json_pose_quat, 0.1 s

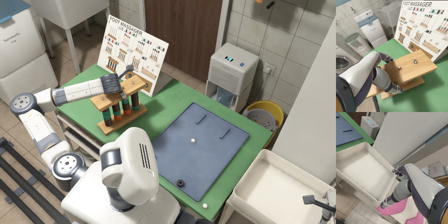R 354 -518 272, 0 0 -100, 100 0 0, 96, tips 15 -12 123, 21 106 124, 4 106 125, -13 107 122, -28 104 102. L 539 384 196, 32 -13 -94, -38 -93 0, 90, tips 15 6 124, 24 -100 125, 6 -100 125, -10 -41 59, -22 -41 54. Base. Camera -203 -269 1186, 57 31 -76, 48 -88 0
{"right": {"position": [0.354, -0.518, 0.272], "rotation": [0.000, 0.707, 0.707, 0.000], "gripper": 0.096, "thumb": [0.015, -0.012, 0.123], "index": [0.021, 0.106, 0.124], "middle": [0.004, 0.106, 0.125], "ring": [-0.013, 0.107, 0.122], "little": [-0.028, 0.104, 0.102]}, "left": {"position": [0.539, 0.384, 0.196], "rotation": [0.033, 0.967, -0.189, 0.169], "gripper": 0.090, "thumb": [0.015, 0.006, 0.124], "index": [0.024, -0.100, 0.125], "middle": [0.006, -0.100, 0.125], "ring": [-0.010, -0.041, 0.059], "little": [-0.022, -0.041, 0.054]}, "base": [0.000, 0.000, 0.000]}

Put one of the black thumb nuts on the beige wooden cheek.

{"left": {"gripper": 0.089, "index": [0.024, -0.099, 0.125], "middle": [0.006, -0.099, 0.125], "ring": [-0.010, -0.040, 0.064], "little": [-0.021, -0.040, 0.057]}}
